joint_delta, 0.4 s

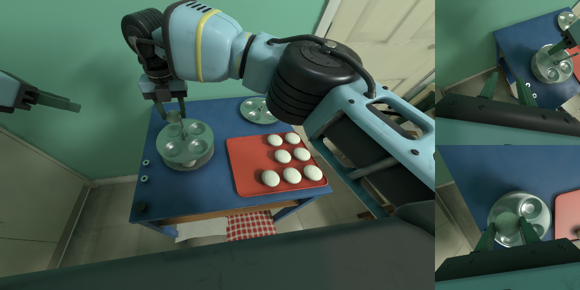R joints 128 -9 -90 50 -83 94 -119, 573 81 948, 0 0 -100, -2 -100 0, 51. L joints 135 72 -88 110 98 -66 3, 548 318 1029, 48 -36 -80, -60 -80 0, 40. Torso joints 358. Base. Camera 205 -9 1251, 60 -8 -79, -13 -99 0

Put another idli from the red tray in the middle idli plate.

R487485493500492487501496 L500501500500500500499500 B500500500
